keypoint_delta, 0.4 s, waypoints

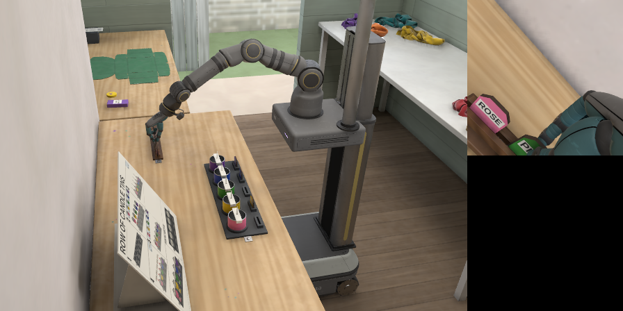R -295 926 1598, 0 100 0, -98 0 -21, 0, tips 13 34 105, 14 47 105, 5 37 60. Base. Camera 971, 1 53 85, 100 -1 0

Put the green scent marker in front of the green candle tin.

R502447500502500500493499498t501509498i502491498m500500497 B500500500
